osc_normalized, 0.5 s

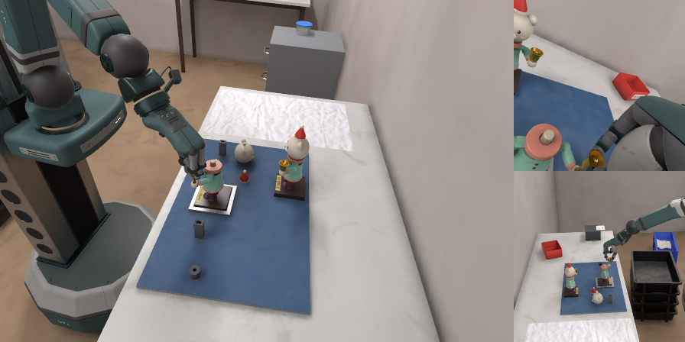R 529 -182 135, 7 6 -100, 87 -49 3, 4, tips 15 33 124, 16 59 125, 7 45 62. Camera 733 -616 554, -12 74 -66, 97 23 7

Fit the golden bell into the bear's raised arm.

[0.008, 0.007, -0.100, 0.000, 0.000, 0.000, 1.00, 0.000, 0.000, 0.000, 0.000, 0.000, 0.000, 0.000, 0.000, 0.000]
